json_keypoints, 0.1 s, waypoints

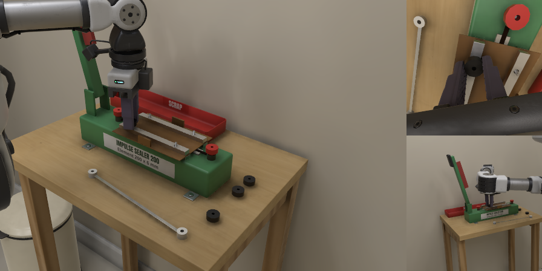R 688 113 97, 0 0 -100, 95 30 0, 22. Base. Camera 76 -327 487, 79 36 -49, 43 -90 5
{"arm": {"points": [687.8, 113.9, 216.5, 667.7, 107.1, 96.5, 708.1, 119.9, 96.5]}, "base": [0.0, 0.0, 0.000]}

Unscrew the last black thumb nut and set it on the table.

{"arm": {"points": [687.9, 114.0, 215.9, 678.7, 109.6, 95.9, 697.3, 117.6, 95.9]}, "base": [0.0, -0.2, 0.000]}
